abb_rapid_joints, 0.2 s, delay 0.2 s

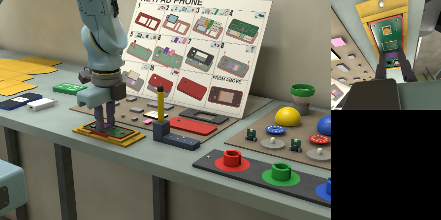R joints 39 34 29 130 -45 28 103, 425 -107 26, 0 1 -100, -100 -1 0, 25. Torso joints 524. Base. Camera -332 -830 421, 76 56 -34, 59 -81 -2
MoveAbsJ [39.5,33.6,28.6,130.4,-45.3,28.0,103.0], vmax, fine, tool0;
g_MoveTo 24.8;
Set_torso [524.3];
Set_base [0.0,0.0,0.0];

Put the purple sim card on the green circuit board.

MoveAbsJ [38.6,33.8,28.1,130.5,-45.4,27.6,103.8], vmax, fine, tool0;
g_MoveTo 24.1;
